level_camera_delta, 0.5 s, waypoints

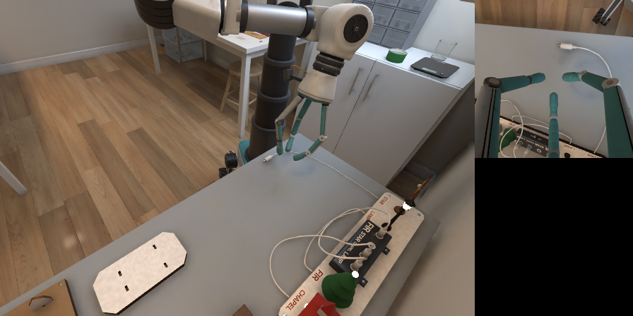R 152 397 439, -23 94 -23, 93 29 24, 34, tips 0 -24 200, 20 12 200, -20 11 199. Base. Camera 473, 3 70 72, 100 -5 0

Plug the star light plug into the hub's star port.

R474534552512454516501i500500500m500501500 B500500500
